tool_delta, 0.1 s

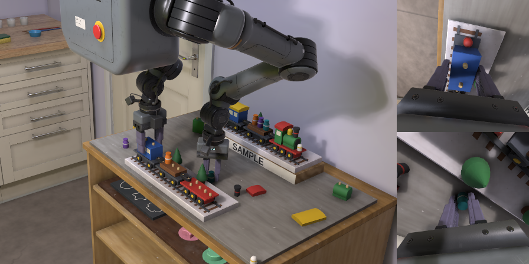R 72 843 1459, 0 100 0, -99 0 11, 23. L -125 773 1515, 0 100 0, 78 0 63, 54. Base. Camera 871, 2 43 90, 100 -4 0

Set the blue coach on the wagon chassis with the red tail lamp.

R500500500500500500491 L500500500500500500505 B500500500
